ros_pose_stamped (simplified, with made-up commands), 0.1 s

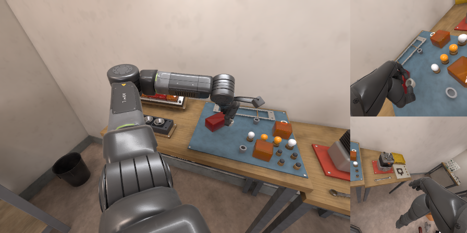R 432 -57 337, 0 0 -100, 100 0 0, 96, tips 15 -12 123, 21 106 124, 4 106 125, -13 107 122, -28 104 102. L 422 446 83, 1 -1 -100, -84 -54 0, 10, tips 17 -28 107, 18 -64 108, 6 -44 69, -10 -41 61, -22 -40 55. Base. Head 69 36. Camera 64 84 484, 25 76 -61, 93 -36 -8
right_pose: {position: {x: 0.4317, y: -0.0570, z: 0.3368}, orientation: {x: 0.707, y: 0.707, z: -0.002, w: 0.000}}
right_gripper: {position: 0.0960}
right_thumb: {thumb_x: 0.0149, thumb_y: -0.0120, thumb_z: 0.1231}
right_index: {index_x: 0.0211, index_y: 0.1056, index_z: 0.1242}
right_middle: {middle_x: 0.0040, middle_y: 0.1063, middle_z: 0.1253}
right_ring: {ring_x: -0.0125, ring_y: 0.1067, ring_z: 0.1216}
right_little: {little_x: -0.0281, little_y: 0.1043, little_z: 0.1022}
left_pose: {position: {x: 0.4221, y: 0.4459, z: 0.0827}, orientation: {x: 0.877, y: -0.480, z: 0.004, w: 0.001}}
left_gripper: {position: 0.0103}
left_thumb: {thumb_x: 0.0175, thumb_y: -0.0284, thumb_z: 0.1068}
left_index: {index_x: 0.0175, index_y: -0.0640, index_z: 0.1081}
left_middle: {middle_x: 0.0063, middle_y: -0.0435, middle_z: 0.0687}
left_ring: {ring_x: -0.0096, ring_y: -0.0410, ring_z: 0.0612}
left_little: {little_x: -0.0217, little_y: -0.0405, little_z: 0.0553}
base: {forward: 0.0000, left: 0.0000, turn_left: 0.000}
head: {pan: 1.201, tilt: 0.621}

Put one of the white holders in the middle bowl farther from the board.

right_pose: {position: {x: 0.4325, y: -0.0571, z: 0.3369}, orientation: {x: 0.707, y: 0.707, z: -0.001, w: 0.001}}
left_pose: {position: {x: 0.4089, y: 0.4546, z: 0.0863}, orientation: {x: 0.877, y: -0.480, z: 0.001, w: 0.001}}
left_gripper: {position: 0.0074}
left_thumb: {thumb_x: 0.0170, thumb_y: -0.0299, thumb_z: 0.1055}
left_index: {index_x: 0.0176, index_y: -0.0615, index_z: 0.1069}
left_middle: {middle_x: 0.0063, middle_y: -0.0435, middle_z: 0.0685}
left_ring: {ring_x: -0.0097, ring_y: -0.0411, ring_z: 0.0616}
left_little: {little_x: -0.0215, little_y: -0.0405, little_z: 0.0552}
